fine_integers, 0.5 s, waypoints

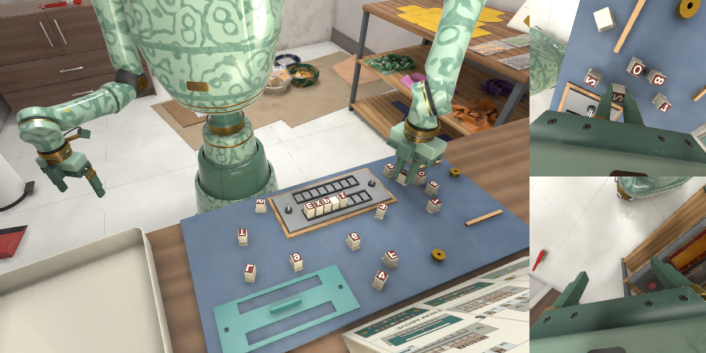R 366 -303 2, 0 0 -100, 0 100 0, 110. L 223 534 53, 0 0 -100, 65 76 0, 19. Base. Camera 829 348 585, -70 -19 -69, -22 97 -5
36565,-30265,224,2,-31408,1,11000,22253,53388,5283,10963,29422,-30,1888,0,0,0

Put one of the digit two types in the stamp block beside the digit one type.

36569,-30285,220,3,-31413,-3,11000,24589,49824,9004,12179,28932,-3,1093,0,1,2
